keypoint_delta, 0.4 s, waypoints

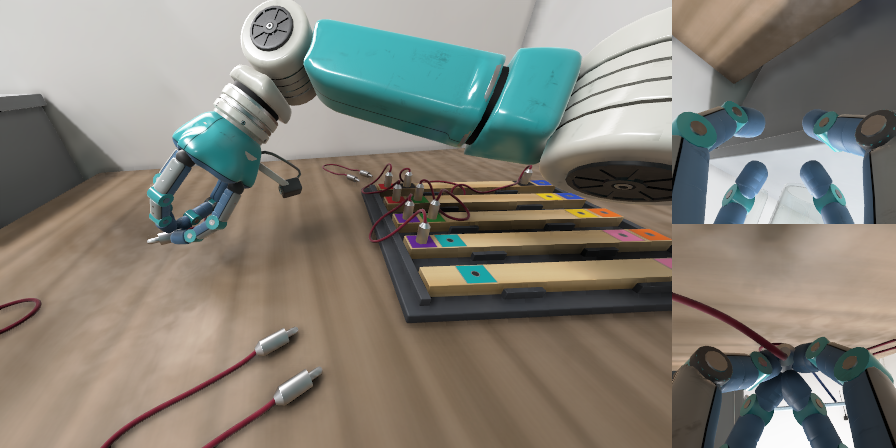R -176 136 219, -59 71 -38, -13 -54 -83, 1, tips 0 -11 121, 14 0 123, 0 4 118, -5 0 119. L -479 -13 272, -26 82 51, 21 56 -80, 34, tips 0 24 123, 24 0 123, 0 -24 123, -24 0 123. Base. Head -3 32. Camera 200, 0 52 85, 100 0 0

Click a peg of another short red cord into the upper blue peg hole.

R493421536503508520488509539t500525481i462500466m500473475r527500474 L500500500500503497499498504t500500500i500500500m500500500r499500501 B500500500
